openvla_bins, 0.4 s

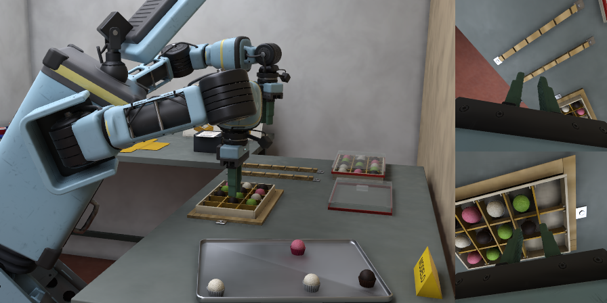R 18 97 1425, -1 98 22, -28 20 -94, 30. L 124 -101 1790, -1 98 21, 48 19 -86, 25. Base. Camera 458, 1 -98 -22

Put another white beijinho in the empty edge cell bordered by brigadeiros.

146 122 65 128 128 128 80 128 128 128 128 128 128 59 128 128 128
